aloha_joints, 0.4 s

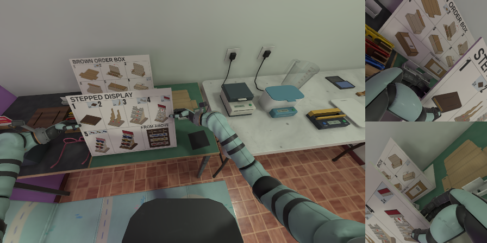R joints 32 13 -23 91 80 -53 84, 520 54 890, -13 99 0, 86 11 -50, 22, tips 13 22 105, 18 56 106, 4 57 105. L joints 9 50 16 70 145 -86 54, 466 445 889, 13 -99 0, -86 -12 50, 22, tips 13 -22 105, 18 -57 106, 3 -57 105. Torso joints 221. Base. Head 0 45. Camera 151 2 1340, 59 0 -81, 0 -100 0
[0.157, 0.881, 0.286, 1.225, 2.524, -1.507, 0.948, 0.28, 0.013, -0.022, 0.105, 0.018, -0.057, 0.106, 0.003, -0.057, 0.105, 0.560, 0.224, -0.396, 1.592, 1.388, -0.932, 1.470, 0.27, 0.013, 0.022, 0.105, 0.018, 0.056, 0.106, 0.004, 0.057, 0.105, 0.221, 0.000, 0.000, 0.000, 0.001, 0.786]

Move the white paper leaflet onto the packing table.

[0.157, 0.881, 0.286, 1.225, 2.524, -1.508, 0.948, 0.13, 0.013, -0.028, 0.105, 0.018, -0.051, 0.106, 0.003, -0.052, 0.105, 0.560, 0.224, -0.396, 1.591, 1.389, -0.932, 1.470, 0.13, 0.013, 0.027, 0.105, 0.018, 0.050, 0.106, 0.004, 0.052, 0.105, 0.221, 0.000, 0.000, 0.000, 0.002, 0.785]
